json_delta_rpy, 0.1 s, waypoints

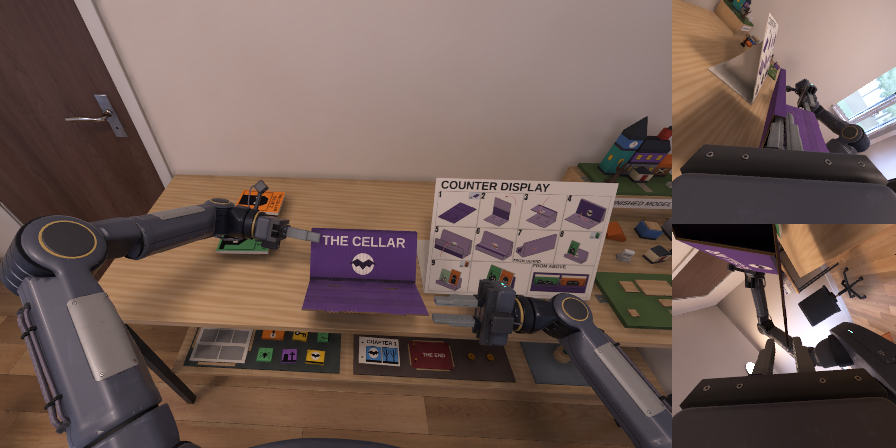R 370 -175 960, 0 100 0, -50 0 -87, 25. L 529 77 975, -11 -99 -13, -73 -1 68, 2. Base. Camera 55 4 1481, 72 4 -70, 6 -100 0

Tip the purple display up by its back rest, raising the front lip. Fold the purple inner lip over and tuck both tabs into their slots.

{"right": {"position": {"x": 0.0, "y": -0.1, "z": 0.1}, "rotation": {"roll": -0.2, "pitch": 1.0, "yaw": 0.1}}, "left": {"position": {"x": 0.8, "y": -0.5, "z": 1.5}, "rotation": {"roll": -0.3, "pitch": 0.2, "yaw": -0.1}, "grip": 0.00}, "base": {"forward": -0.2, "left": 0.1, "turn_left": 0.0}}
